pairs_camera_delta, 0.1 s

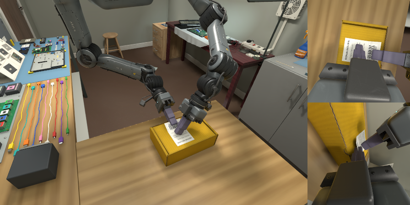R 81 84 683, 38 84 -39, 17 -48 -86, 0. L 99 112 640, -48 84 26, -41 -48 78, 0. Base. Camera 1437, 0 -77 -64

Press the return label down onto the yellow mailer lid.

R: position x=+0 y=-2 z=-1 rotation rx=-0.1 ry=+0.0 rz=-0.1 grip=+12 | L: position x=+0 y=+5 z=+5 rotation rx=+0.0 ry=+0.1 rz=-0.3 grip=+1 | base forward=+0 left=+0 turn_left=+0.0
